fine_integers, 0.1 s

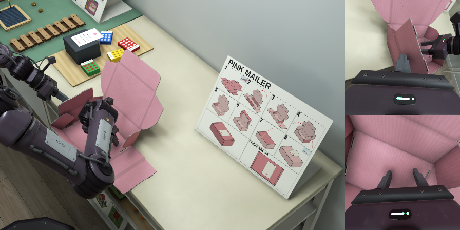R 426 -49 817, 27 16 -95, 50 -86 0, 60. L 389 120 896, 49 -53 -69, -34 -84 42, 0. Base. Camera -63 -1048 2090, 43 54 -73, 78 -62 0
42569,-4891,81709,-29158,-7876,-4729,5990,38852,12021,89585,24731,-2717,8054,0,0,0,0

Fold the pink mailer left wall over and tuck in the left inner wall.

42543,-4964,80465,-29175,-7879,-4614,5996,38460,15385,89365,24202,-3323,8471,1500,-2,2,-4
